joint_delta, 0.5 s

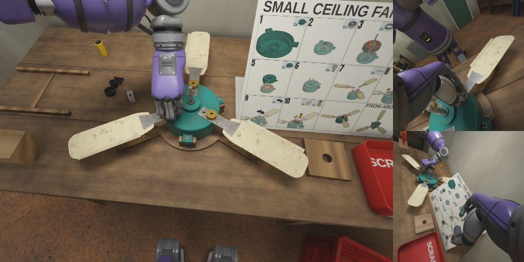R joints 96 104 -45 106 122 -80 -33, 364 -416 323, 0 -1 -100, 74 67 0, 16, tips 17 25 106, 17 69 108, 6 44 74, -10 40 66. L joints 118 29 -105 88 124 -92 -119, 420 99 95, 0 -1 -100, 99 10 0, 14, tips 24 -34 123, 23 -66 126, 5 -60 124, -10 -42 57. Torso joints 407. Base. Head 6 61. Camera 159 5 469, 48 5 -88, 10 -100 0

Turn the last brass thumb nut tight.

R499498502501498500503501t500500500i500500500m500500500r500500500 L513436478509423409303486t495472489i498518494m501512494r500499499 B500500500 E500500
